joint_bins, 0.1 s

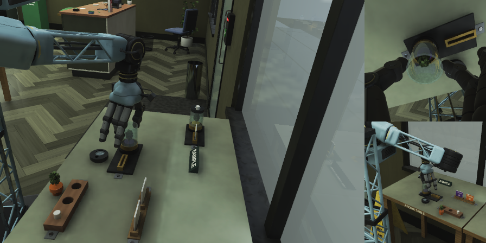R joints 82 109 66 122 -119 81 173, 507 -157 961, 1 0 -100, -59 -80 0, 59, tips 0 -43 176, 30 99 175, 0 39 179, -30 99 175. Torso joints 867. Camera 521 -1028 1446, 18 87 -46, 98 -16 8

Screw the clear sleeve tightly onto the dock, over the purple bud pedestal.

128 128 128 128 128 128 128 98 128 127 128 128 128 128 128 129 128 128 128 128 128
